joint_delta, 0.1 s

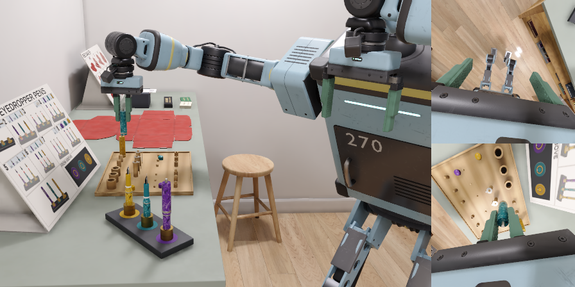R joints -6 92 47 80 89 -102 -51, 400 -658 186, 1 -1 -100, 67 -74 1, 19. L joints 148 21 -82 108 -58 98 -89, 363 41 326, 0 0 -100, 0 -100 0, 110. Torso joints 382. Base. Camera 1083 393 526, -68 -66 -32, -71 71 2

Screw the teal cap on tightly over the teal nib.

R445533546556539512341496 L502500502498501502500500 T498 B500500500
